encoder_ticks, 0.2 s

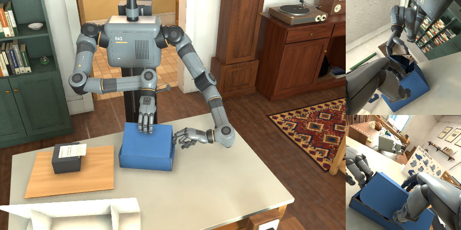R joints 58 17 -71 104 16 -99 91, 525 106 955, 13 -2 -99, 99 -10 13, 70, tips 17 4 123, 27 90 125, 6 90 125, -16 90 121. L joints 32 38 -21 38 -57 99 66, 550 245 873, -2 -65 -76, 4 76 -65, 34, tips 17 -23 123, 26 -73 125, 6 -73 124, -13 -40 66. Torso joints 664. Base. Camera 1665 203 1829, -81 1 -58, 0 100 1
2712,2244,1237,3226,2226,917,3087,70,17,4,123,27,90,125,6,90,125,-16,90,121,2415,2486,1805,2477,1402,3172,2800,34,17,-23,123,26,-73,125,6,-73,124,-13,-40,66,664,0,0,2048

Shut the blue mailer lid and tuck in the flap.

2709,2252,1177,3225,2127,934,3131,69,17,4,123,27,90,125,6,90,125,-16,90,121,2416,2483,1797,2471,1392,3167,2797,18,17,-22,123,25,-67,124,6,-68,124,-13,-40,66,664,0,0,2048
